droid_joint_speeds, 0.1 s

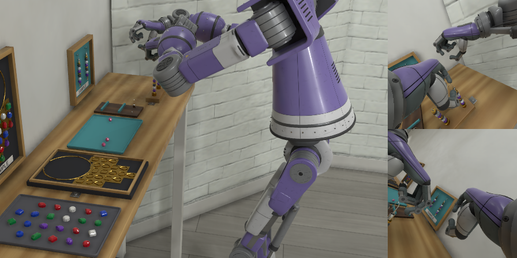R joints 52 33 -23 68 112 -54 -71, 604 -157 156, 37 58 -72, 40 60 69, 10, tips 17 29 106, 18 65 108, 6 43 74, -10 40 66. L joints 67 10 -70 98 16 -77 72, 495 -127 115, 14 -25 -96, -98 13 -18, 12, tips 17 -28 106, 17 -66 108, 6 -43 73, -10 -40 65. Torso joints 519. Base. Camera -265 1495 729, 32 -84 -44, -93 -37 4

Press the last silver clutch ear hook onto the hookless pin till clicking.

[0.00, 0.00, 0.00, 0.00, 0.00, 0.00, 0.00, 0.89, 0.000, 0.000, 0.000, 0.000, 0.000, 0.000, 0.000, 0.000, 0.000, 0.000, 0.000, 0.000, 0.13, -0.03, 0.13, 0.10, 0.15, -0.21, -0.07, 0.88, 0.000, 0.000, 0.000, 0.000, 0.000, 0.000, 0.000, 0.000, 0.000, 0.000, 0.000, 0.000, 0.000, 0.000, 0.000, 0.00]
